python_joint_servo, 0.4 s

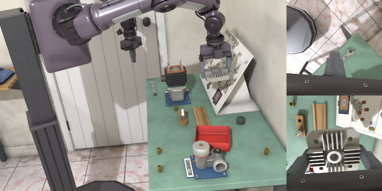R joints 110 33 -128 75 -68 23 58, 583 -270 217, 0 -1 -100, 96 -29 0, 94. L joints 107 53 -126 113 -65 1 -109, 426 251 151, 0 0 -100, 97 25 0, 0. Torso joints 810. Base. Camera -99 -1223 755, 31 83 -47, 91 -41 -11
right.servo_j([1.919, 0.572, -2.235, 1.308, -1.189, 0.395, 1.010])
right.gripper.move(0.094)
left.servo_j([1.864, 0.923, -2.204, 1.967, -1.138, 0.011, -1.895])
left.gripper.move(0.000)
torso.move(0.810)
base.move(0.000, 0.000, 0.000)

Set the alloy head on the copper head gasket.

right.servo_j([1.984, 0.362, -2.231, 1.369, -1.142, 0.472, 0.602])
right.gripper.move(0.084)
left.servo_j([1.862, 0.924, -2.206, 1.966, -1.135, 0.008, -1.897])
torso.move(0.812)
